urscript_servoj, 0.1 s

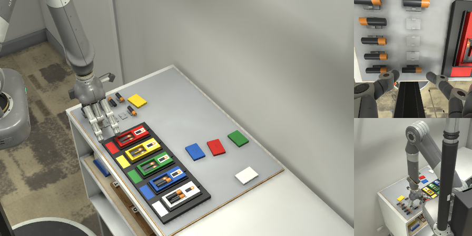R joints -36 32 -11 141 16 9 81, 359 126 55, 2 -5 -100, 26 -96 6, 58, tips 0 -42 176, 30 125 157, 0 39 179, -30 125 156. Torso joints 902. Base. Camera 299 -1163 1248, 19 70 -69, 96 -29 -2
servoj([-0.6357, 0.5616, -0.1923, 2.4628, 0.2867, 0.1625, 1.4164])
rq_move(158)
set_thumb([0.000, -0.042, 0.176])
set_index([0.030, 0.125, 0.157])
set_middle([0.000, 0.039, 0.179])
set_ring([-0.030, 0.125, 0.156])
set_torso([0.902])
set_base([0.000, 0.000, 0.0000])

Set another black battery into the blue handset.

servoj([-0.6221, 0.5845, -0.1763, 2.4558, 0.2935, 0.1423, 1.4126])
rq_move(159)
set_thumb([0.000, -0.041, 0.176])
set_index([0.030, 0.124, 0.157])
set_base([0.000, 0.000, 0.0001])
